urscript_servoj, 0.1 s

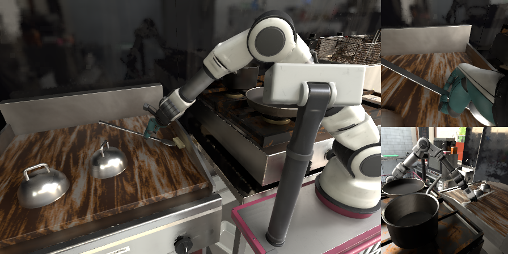R joints -59 39 -14 97 -77 14 154, 789 441 48, 12 55 -83, 95 -30 -5, 6, tips 17 30 108, 18 58 110, 6 45 63, -10 43 55. Camera -6 533 497, 83 -32 -46, -36 -93 -1
servoj([-1.0383, 0.6894, -0.2381, 1.6954, -1.3437, 0.2371, 2.6799])
rq_move(239)
set_thumb([0.017, 0.030, 0.108])
set_index([0.018, 0.058, 0.110])
set_middle([0.006, 0.045, 0.063])
set_ring([-0.010, 0.043, 0.055])

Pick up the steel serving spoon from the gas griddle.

servoj([-1.0372, 0.6852, -0.2467, 1.7064, -1.3519, 0.2203, 2.6919])
rq_move(255)
set_thumb([0.016, 0.039, 0.100])
set_index([0.022, 0.040, 0.097])
